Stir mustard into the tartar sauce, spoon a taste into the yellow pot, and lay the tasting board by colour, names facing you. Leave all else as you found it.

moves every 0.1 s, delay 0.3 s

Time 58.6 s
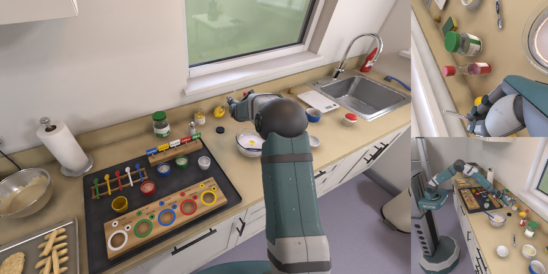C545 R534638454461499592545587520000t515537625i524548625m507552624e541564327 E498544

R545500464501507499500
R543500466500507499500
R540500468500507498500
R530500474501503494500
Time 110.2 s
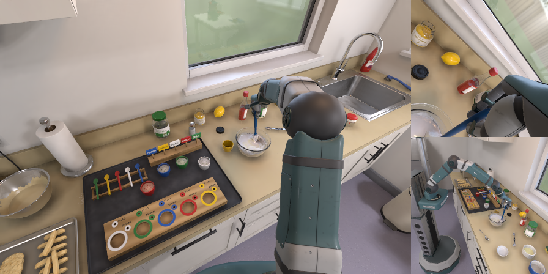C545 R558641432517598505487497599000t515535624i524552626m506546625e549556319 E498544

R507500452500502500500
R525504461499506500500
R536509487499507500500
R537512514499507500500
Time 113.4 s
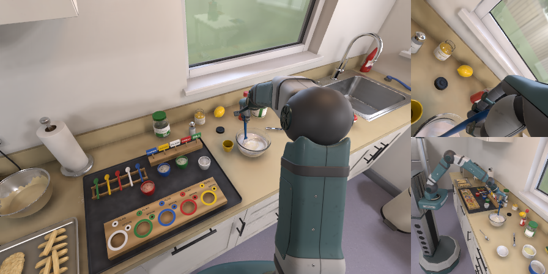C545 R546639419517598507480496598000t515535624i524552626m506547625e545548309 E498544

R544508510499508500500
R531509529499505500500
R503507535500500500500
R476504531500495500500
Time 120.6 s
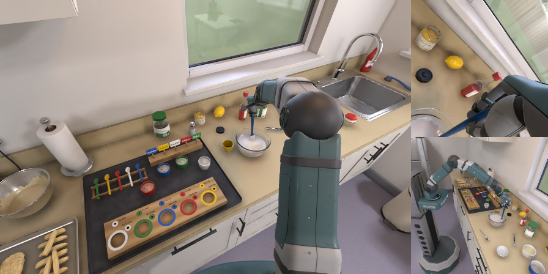C545 R557642432517598505486497599000t515535624i524552626m506548625e549556319 E498544

hold
hold
hold
hold
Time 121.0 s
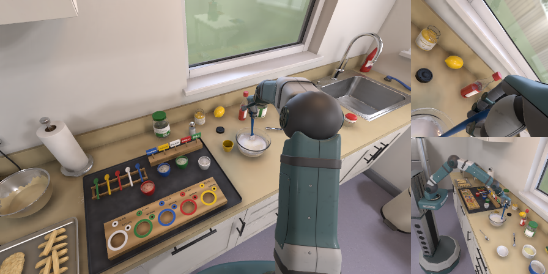C545 R557642432517598505486497599000t515535624i524552626m506548625e549556319 E498544

hold
hold
hold
hold
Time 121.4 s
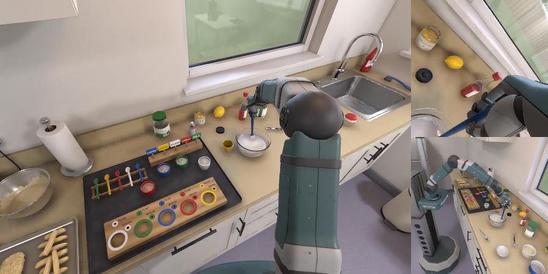C545 R557642432517598505486497599000t515535624i524552626m506548625e549556319 E498544

hold
hold
hold
hold
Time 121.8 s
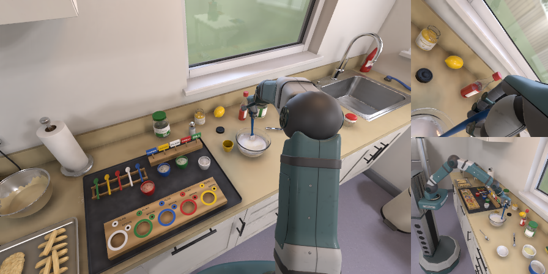C545 R557642432517598505486497599000t515535624i524552626m506548625e549556319 E498544

hold
hold
hold
hold
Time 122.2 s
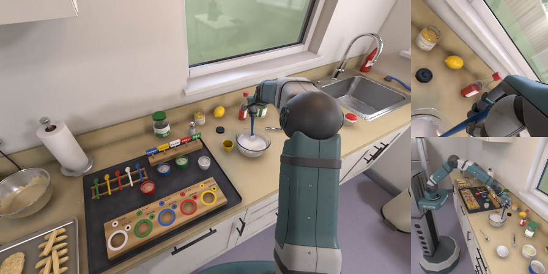C545 R557642432517598505486497599000t515535624i524552626m506548625e549556319 E498544

hold
hold
hold
hold
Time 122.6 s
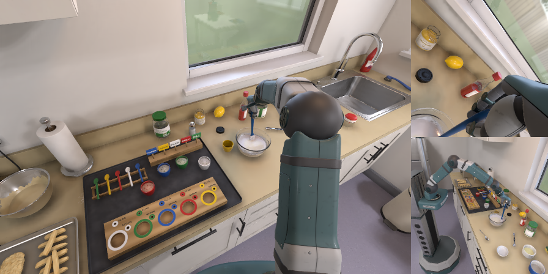C545 R557642432517598505486497599000t515535624i524552626m506548625e549556319 E498544

hold
hold
hold
hold
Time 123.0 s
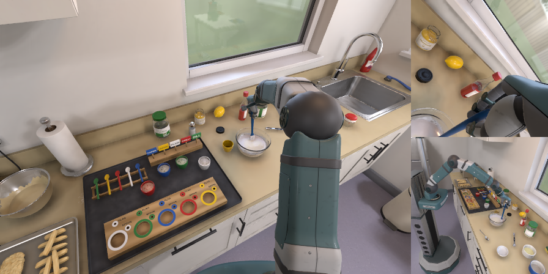C545 R557642432517598505486497599000t515535624i524552626m506548625e549556319 E498544

hold
hold
hold
hold
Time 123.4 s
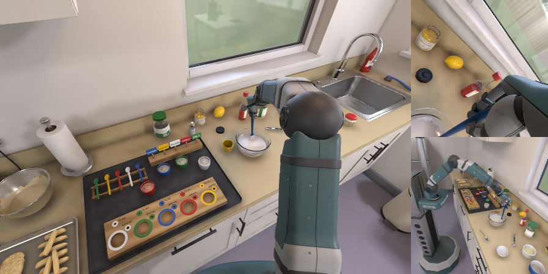C545 R557642432517598505486497599000t515535624i524552626m506548625e549556319 E498544

hold
hold
hold
Rt502507498
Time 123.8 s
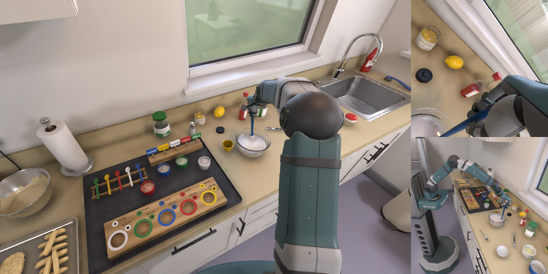C545 R557642432517598505486497599000t515535624i524552626m506548625e549556319 E498544

hold
hold
hold
hold
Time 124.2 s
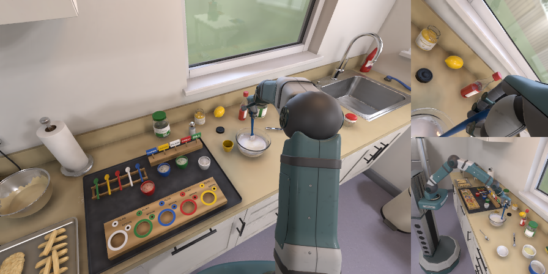C545 R557642432517598505486497599000t515535624i524552626m506548625e549556319 E498544

hold
hold
hold
Rt503508498m500499500
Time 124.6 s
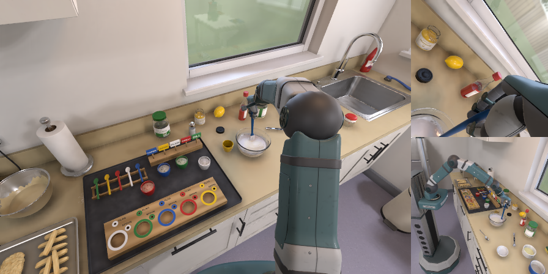C545 R557642432517598505486497599000t515535624i524552626m506548625e549556319 E498544

Rt504509498
R505499499501502501500i497489495
R523496496501507503500
R540494490502512504500t504510497i497488495
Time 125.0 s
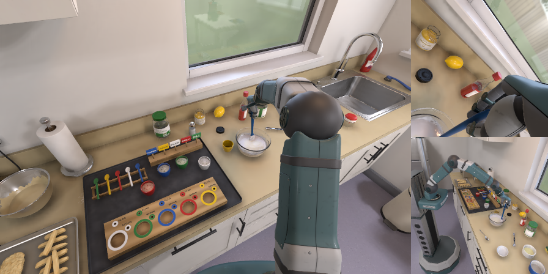C545 R557642432517598505486497599000t515534624i524552626m506547625e549556319 E498544

R542494476502514505500
R531496462502513505500
R511497452503510505500
R493501452502506504500t504512497i495488495m500499499
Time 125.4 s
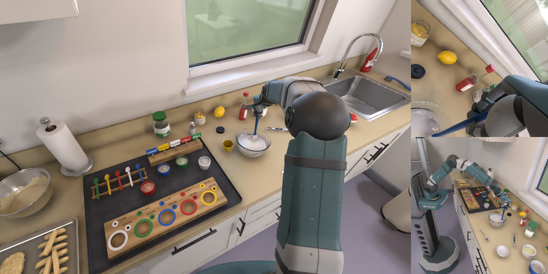C545 R565641430515599505495495600000t515534624i524551625m506547625e552555318 E498544

R473507466501499502500t504513496i495488494
R462512487500494501500
R469510517499494500500
R483505539499496500500
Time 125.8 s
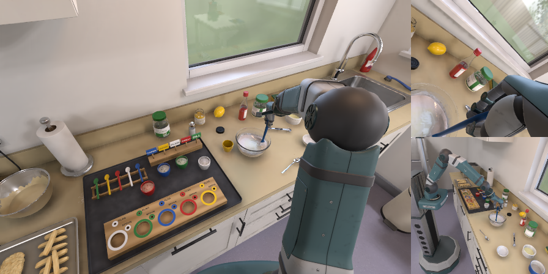C545 R571640413509599508510491599000t515534624i525551625m506547625e552546305 E498544

R492501550
R490498546500498500500
R474492526500495500500
R461487502501493500500
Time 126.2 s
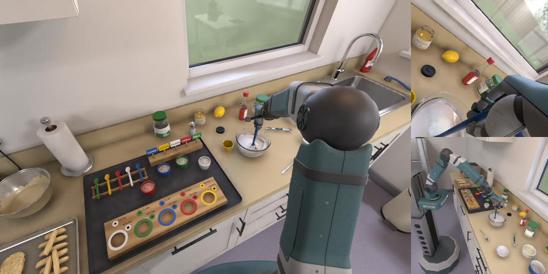C545 R560643416508599508503492600000t515535624i525551625m506547625e550548308 E498544

R466488474501495500500
R481494456501497500500
R502498450500501500500
R519501454500504500500
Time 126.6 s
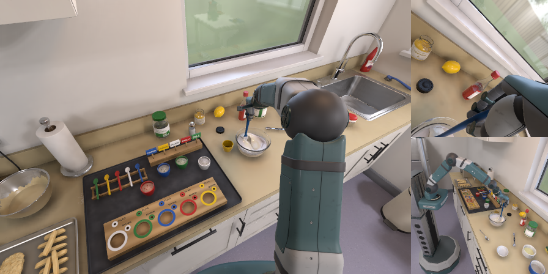C545 R550641427507599508497492600000t515535624i525551625m506547625e547552315 E498544

R536504467499508500500
R547505483499510500500t505512496i495487494
R551502504499510500500
R547499522499508500500
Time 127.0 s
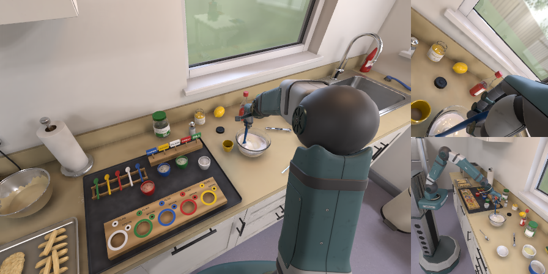C545 R549639410507599509497491600000t515535624i525551625m506547625e546543301 E498544

R532500538i499487495m500501501
R512503543500500500500
R484508532501496499500
R463509512501493500500i496485493
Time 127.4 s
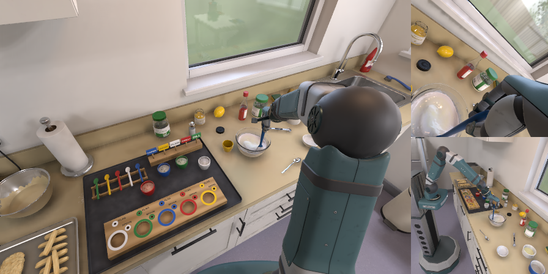C545 R568640409508599508510492599000t515534624i521552626m506546624e551544302 E498544

R457506487501493500500
R459500475501493500500t502507498i496490496
R459492488500493500500m500500499
R462488513500493500500t504508498i495491496m500499499
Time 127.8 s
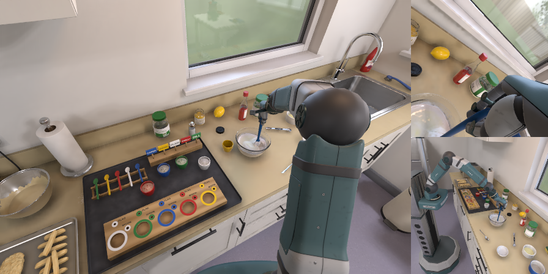C545 R564643421507599507506492600000t516535624i525551626m506547625e551550311 E498544

R482492535499497500500m500500499
R508498543500501500500
R532501536500505500500
R545502522500507500500t504510497i496488495m500499500
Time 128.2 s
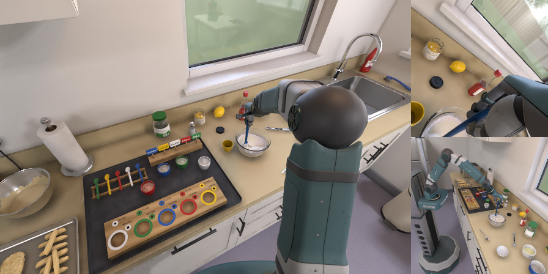C545 R548641418507599509496491600000t515535624i525551626m506547625e546547309 E498544

R549499501501509500500t504512496
R547496482501509500500t505513496i496487494
R534498464501507500500t504508498i496490496m501500500
R515503457t504508498
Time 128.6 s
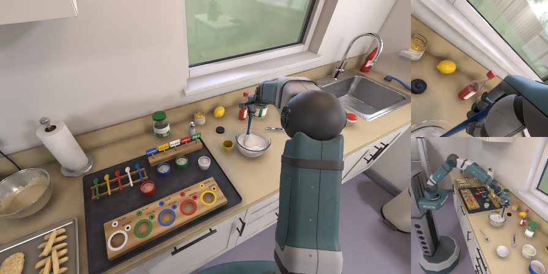C545 R557641432507599507501493600000t515535624i525551626m506547624e549555318 E498544

R487508465500498499500
R466510482499494500500i497489495
R459508508499492500500t503510497i497488495
R459503523499492500500m500501501
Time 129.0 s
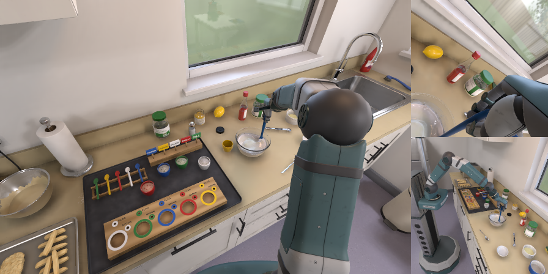C545 R570640421508599508510491599000t515534624i524552626m507547625e553550311 E498544

R458494511500492500500t503511497
R461487487500494500500t503512496i498487494
R482487464m500501500
R508495458500502500500i497486494
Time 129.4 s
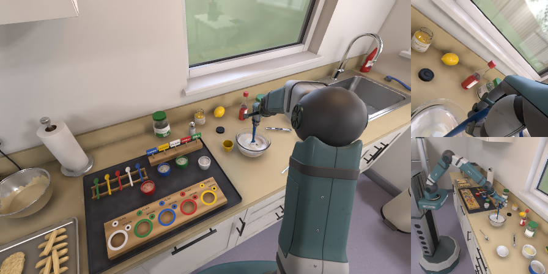C545 R556643420508599508501492600000t516534624i523552626m507546624e549549311 E498544

R532504469500507501500t503512496m500499499
R540508483499509501500t504510497i495488495m499500500
R528506494499506500500t503508498i496489496m500501501
R512503498t504510497i496488495
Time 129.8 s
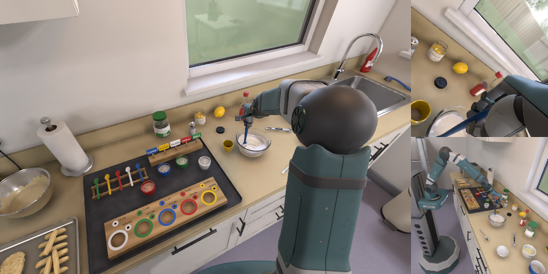C545 R549639410507599509496491600000t515535624i525551625m506547625e546543302 E498544

Rm501500500
hold
hold
hold
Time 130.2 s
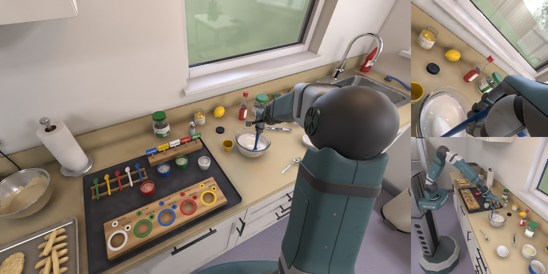C545 R560642406507599508504492600000t515535624i524552626m506547625e549543300 E498544

hold
hold
Rt503512496i497487494
hold
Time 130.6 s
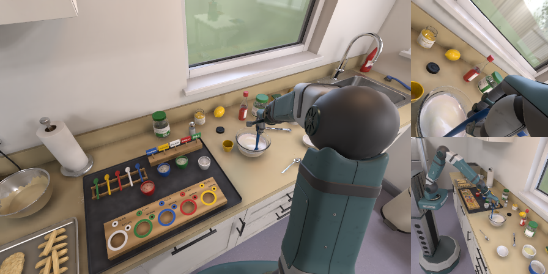C545 R560642406507599508504492600000t516534624i523552626m507547624e549543300 E498544

hold
Ri496486494
Rt504512496
hold
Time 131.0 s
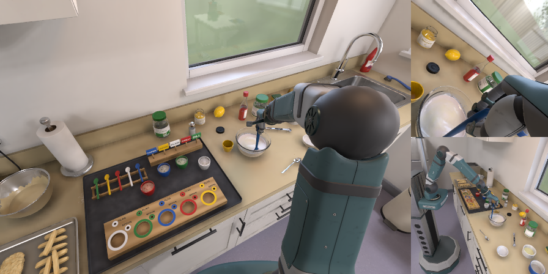C545 R560642406507599508504492600000t515535624i524552626m507547624e549543300 E498544

hold
hold
hold
hold
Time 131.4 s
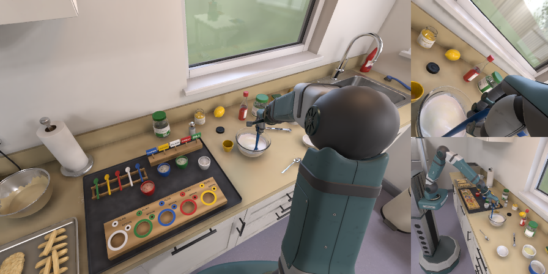C545 R560642406507599508504492600000t515535624i525551626m507547625e549543300 E498544

hold
hold
hold
hold
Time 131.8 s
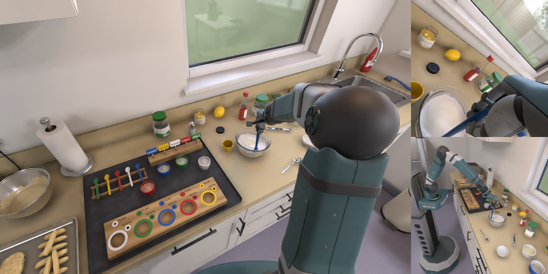C545 R560642406507599508504492600000t515535624i525551626m507547625e549543300 E498544

R499501498504501501500
R498504496508502501500
R498508491515504502500
R498511486521506504500
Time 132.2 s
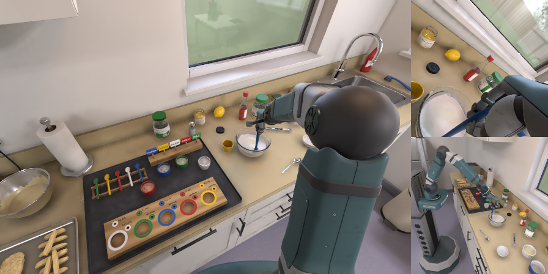C545 R560642406507599508504492600000t515535624i525551626m507547625e549543300 E498544

R499516480527508506500
R501524475529508507500i496487494
R503531475529507507500t501512496i497491497m499495497
R504536479528505506500
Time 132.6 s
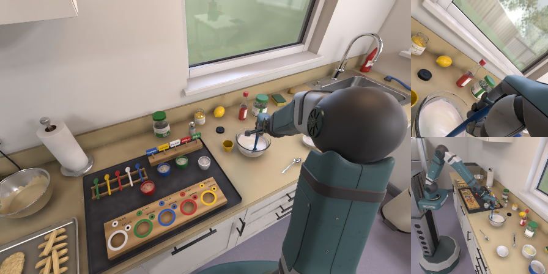C545 R559644403505596527510472596000t515535624i525552626m507547625e549541297 E498544

R503534486527503504500
R502531491525502502500t503512497i496489496m499495498
R501525496521501501500
R501517497517500500500
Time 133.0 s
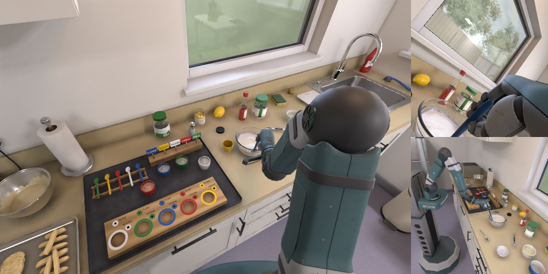C545 R559651395501577563523438575000t514537623i525553626m507547624e551547307 E498544

R501507497512500501500t503513496i497488496m499494497
R501500498508500501500
R501494498505500501500
R501490497504500501500t503515495
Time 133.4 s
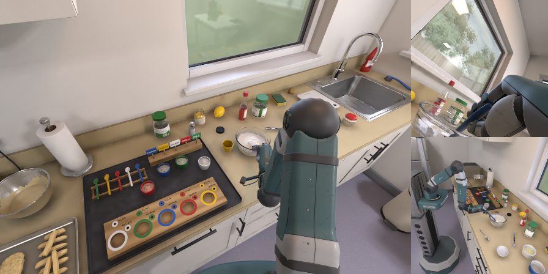C545 R560660392501555583525419553000t514537623i525553627m506546624e555566327 E498544

R500487495t503510497i496492497m500497498
R500484493
R500483492501500500500
R500482492
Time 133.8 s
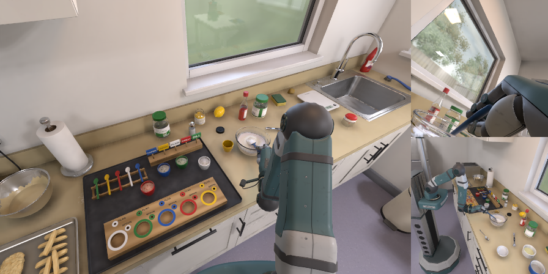C545 R560658392500548588527415546000t513537624i526551626m506545624e555569330 E498544

R498483492501500500500
R496485492502499500500
R493488493504499499500
R491490494506498499500t503512496m499496498
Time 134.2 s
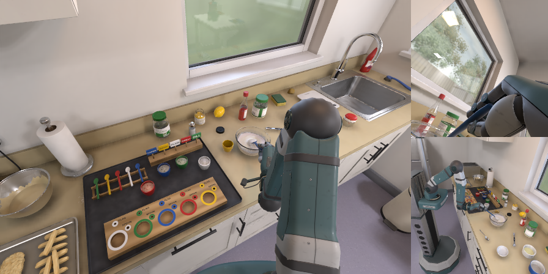C545 R560651389500546589527415545000t514537624i525553626m506545624e555563325 E498544

R490492495507498499500i497490496
R491494496506498499500
R494496498
hold
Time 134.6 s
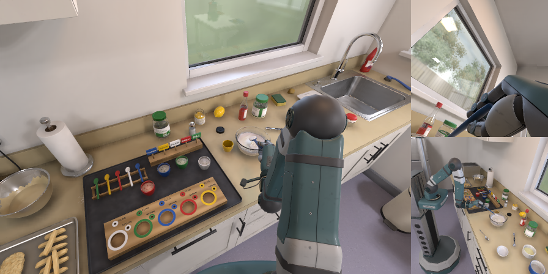C545 R558645386499542591526413541000t514537624i525553626m506545624e554560323 E498544

hold
Rt503510497i497491497
R500500500
hold
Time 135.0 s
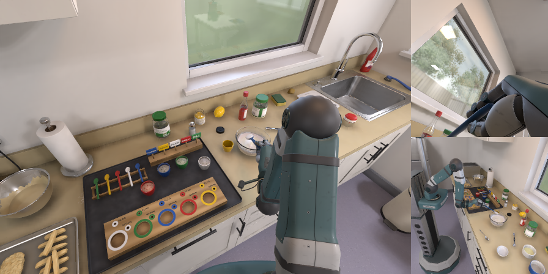C545 R555644385498538593524410537000t513537624i525552626m506545624e553561324 E498544

hold
hold
hold
hold
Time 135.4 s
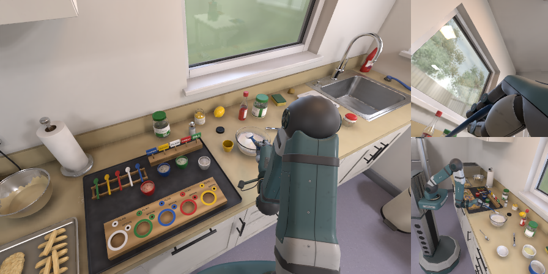C545 R555644385498538593524410537000t513536624i526552626m506545624e553561324 E498544

hold
R497500500500499501500
R492500500500498501500
R484500499500496501500
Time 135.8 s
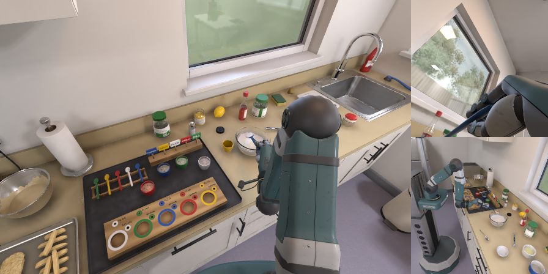C545 R555644385498537593524410537000t513536624i526552626m506545624e553561324 E498544

R478500499500494501500t504511496
R472501500499493502500
R470502500499492502500
R474506500499493502500
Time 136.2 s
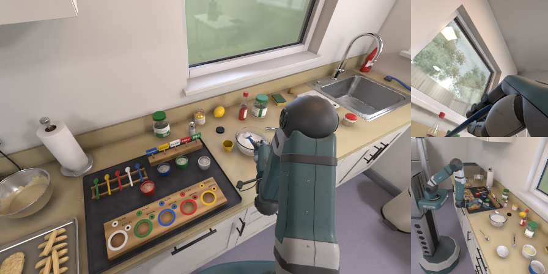C545 R552644384495538593524411538000t513536624i526552626m506545624e551561324 E498544

R480511500499495503500
R488517501499497503500
R495518501499498502500
R499512500
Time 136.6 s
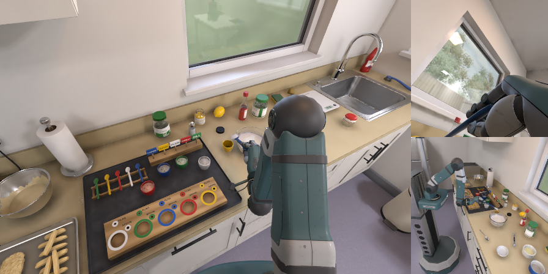C545 R541645384485538591523412541000t514536623i526552626m506545624e545562325 E498544

hold
hold
R500500500
hold
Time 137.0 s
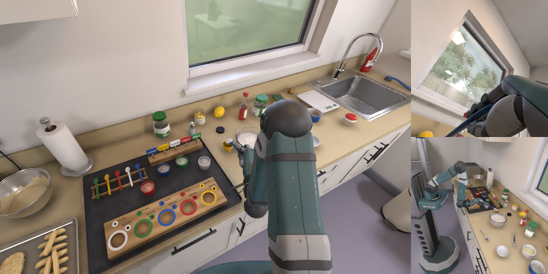C545 R537651384481539590524413543000t514536623i526552626m506545624e544568329 E498544

hold
hold
hold
hold
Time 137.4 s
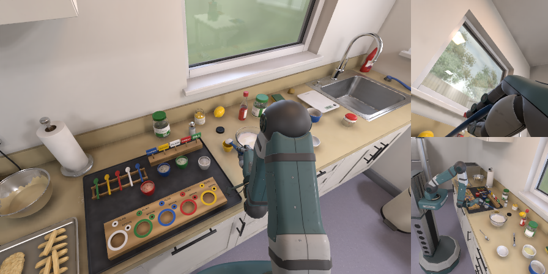C545 R537651384481539590524413543000t514536623i526552626m506545624e544568330 E498544

hold
hold
R501500501498500502500
R502500503496500503500
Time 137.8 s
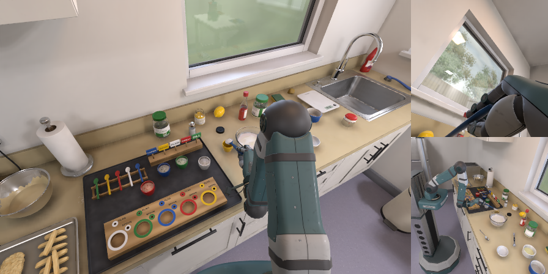C545 R537651384481539590524413543000t514536623i526552626m506545624e544568330 E498544

R502497508492500503500
R501492513487500502500
R499483520480500500500t505513496
R497477525474499496500t505515496i496491497m500496498
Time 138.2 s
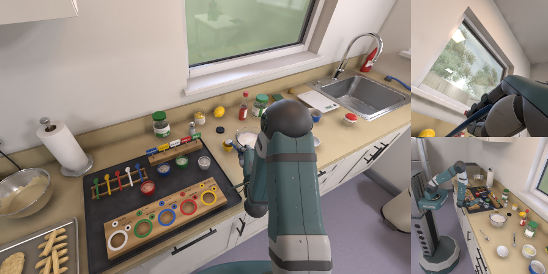C545 R538651385480541589526415545000t514536623i526552626m506545624e544566329 E498544

R495474529471498494500t505516494i496490496m500495497
R494475532470497493500t505517494
R493477536469496492500
R493480538469495492500t505517494
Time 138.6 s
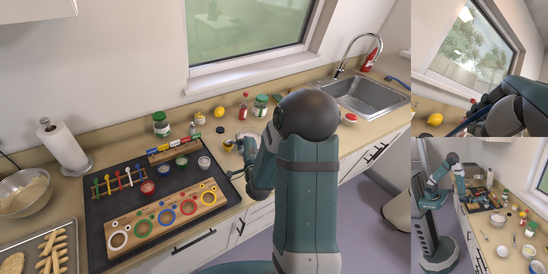C545 R537647393480563575526429566000t514536624i526552626m506545624e544550312 E498544

R492485540469494492500
R492491541470493492500
R491497541470492492500
R490500540472491493500
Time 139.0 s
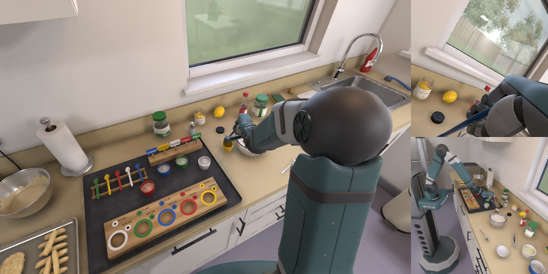C545 R534639406485590542515460590000t514535624i525551626m507544624e543541296 E498544

R490501535475492494500
R491502529480493495500
R495501516488496497500
R498497506
